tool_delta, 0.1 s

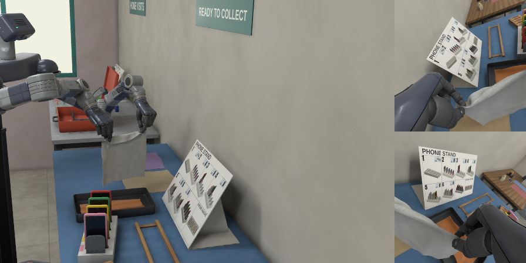R -352 554 1750, 14 98 12, 75 -3 -66, 0, tips 15 38 125, 16 53 126, 6 45 63, -10 43 56, -22 42 51. L -226 556 1893, -11 98 -15, -75 2 66, 0, tips 10 -42 122, 17 -51 123, 7 -45 63, -10 -43 56, -22 -42 51. Base. Camera 820, 1 28 96, 100 -4 0

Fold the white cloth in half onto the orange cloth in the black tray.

R478514496498500508500t501514495i502486495m500499501r500499500l500500500 L523471504499500509500t510471485i506525485m500500500r500500500l500500500 B500500500
